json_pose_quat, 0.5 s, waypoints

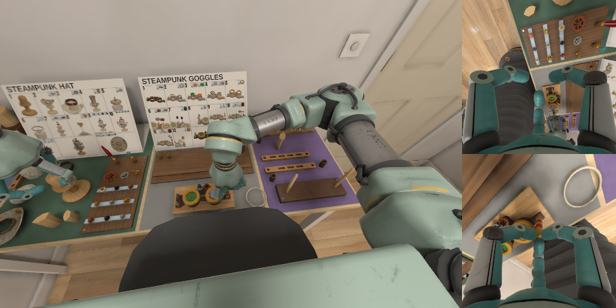R 347 -30 884, 0 0 -100, -93 -37 0, 9, tips 0 -13 132, 11 6 132, -11 6 133. L 345 374 1034, 0 0 -100, 96 29 0, 36, tips 0 26 132, 23 -13 132, -23 -13 133. Base. Head -8 52. Camera 100 -8 1389, 61 -9 -79, -14 -99 0
{"right": {"position": [0.347, -0.030, 0.884], "rotation": [0.001, 0.828, -0.561, 0.000], "gripper": 0.009, "thumb": [0.000, -0.013, 0.132], "index": [0.011, 0.006, 0.132], "middle": [-0.011, 0.006, 0.133]}, "left": {"position": [0.345, 0.374, 1.034], "rotation": [0.002, 0.597, 0.802, 0.000], "gripper": 0.036, "thumb": [0.000, 0.026, 0.132], "index": [0.023, -0.013, 0.132], "middle": [-0.023, -0.013, 0.133]}, "base": [0.000, 0.000, 0.000], "head": [-0.140, 0.907]}

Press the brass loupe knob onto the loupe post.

{"right": {"position": [0.347, -0.030, 0.883], "rotation": [0.002, 0.828, -0.561, 0.000], "gripper": 0.017, "thumb": [0.000, -0.018, 0.132], "index": [0.015, 0.008, 0.132], "middle": [-0.015, 0.008, 0.133]}, "left": {"rotation": [0.001, 0.597, 0.802, 0.000], "thumb": [0.000, 0.025, 0.132], "index": [0.022, -0.013, 0.132], "middle": [-0.022, -0.013, 0.133]}}
